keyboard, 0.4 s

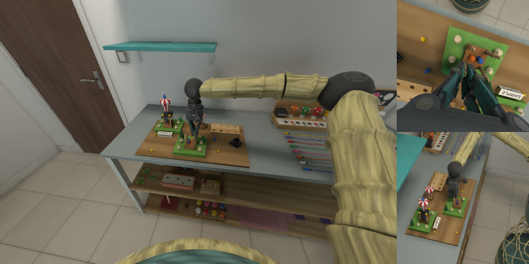R -16 444 562, 0 100 0, -99 0 14, 7. Camera 555, 0 62 78, 100 0 0

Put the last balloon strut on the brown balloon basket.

> f1 w1 x7
